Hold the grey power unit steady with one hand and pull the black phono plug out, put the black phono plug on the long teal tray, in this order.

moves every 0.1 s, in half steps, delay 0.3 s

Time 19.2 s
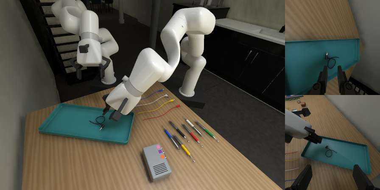C541 R448583370507571430401500490089e392542503 L471604340438579494422440516024e563538431

hold
hold
hold
L510498498497496497500
L526496496495492493500
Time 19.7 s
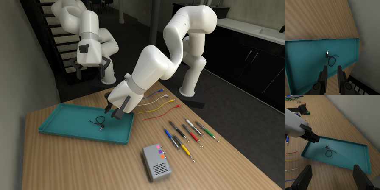C541 R448583370507571430401500490089e392542503 L472602340439579495421440516024e565537431

L551492493490486487500
L571496489486480480500e527476537
L584498489484474476500
L586502490483472474500
L592508488483472472500
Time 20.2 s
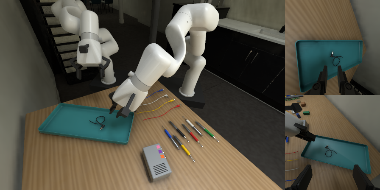C541 R448583369507571430401500490089e392542503 L479601339445582487417446513024e567535434

L590510488481474473500
L589516491481474473500
L590516488483472474500
L590520488483472474500
L588524489483472472500
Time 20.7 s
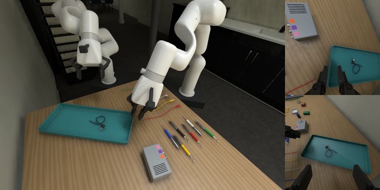C541 R448583370507571430401500489089e392542503 L501602336469588464406466499024e577529442

L586530490483472472500
L583532487483472472500
L578534487483474474500
L566538487485478478500
L548538490488482481500e458508508
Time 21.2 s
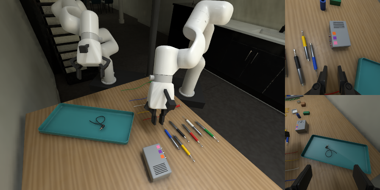C541 R448583370507571430401500490089e392542503 L523608333499585447403486480024e586527444

L535534491490484485500
L517524493494490490500
L510518494495492493500
hold
L498504501
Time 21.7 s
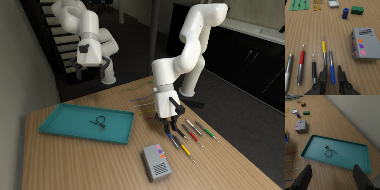C541 R448583370507571430401500490089e392542503 L536617330522577439407498464024e580528445

hold
hold
hold
L498500501500500500476
hold
hold
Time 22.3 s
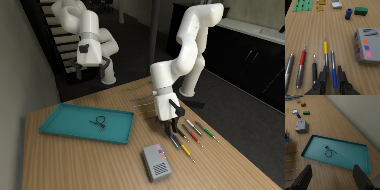C541 R448583370507571430401500490089e392542503 L537619330525575439407500462024e575529445

hold
hold
hold
L500504500
L500510500
